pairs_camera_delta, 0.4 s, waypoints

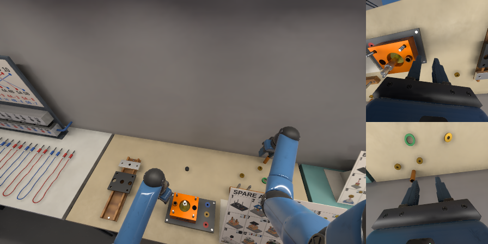R 441 170 914, -3 51 86, -99 -10 2, 42. L -92 350 786, 5 65 76, -84 -38 38, 30. Base. Camera 1765, 0 -67 -74

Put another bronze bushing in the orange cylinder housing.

R: position x=+58 y=+15 z=+55 rotation rx=+11.4 ry=+7.5 rz=+1.5 | L: position x=+0 y=+0 z=+0 rotation rx=+0.0 ry=+0.0 rz=+0.1
